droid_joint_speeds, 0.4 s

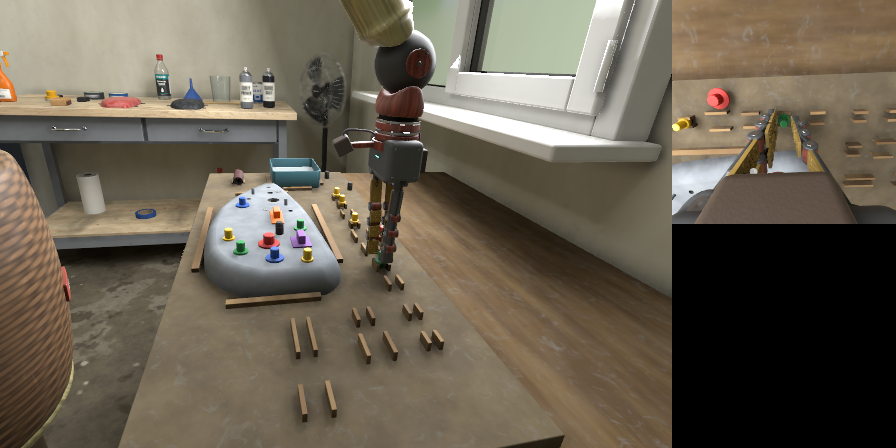R joints 18 33 34 76 1 38 5, 632 -197 58, 0 1 -100, -40 -92 0, 23. Torso joints 270. Base. Camera 236 -586 326, 56 73 -39, 81 -59 5

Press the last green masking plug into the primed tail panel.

[0.00, 0.01, 0.00, 0.00, 0.00, -0.01, 0.00, 1.00, 0.000, 0.000, 0.000, 0.000]
